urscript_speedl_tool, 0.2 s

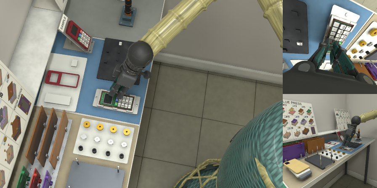R -19 1393 644, -34 93 -17, -15 -23 -96, 13. Base. Camera 2245, 5 91 41, 100 -5 0

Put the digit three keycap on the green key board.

speedl(in_tool([0.005, -0.005, 0.020, 0.00, 0.00, 0.00]), a=5)
rq_move(239)
set_base([0.000, 0.000, 0.00])
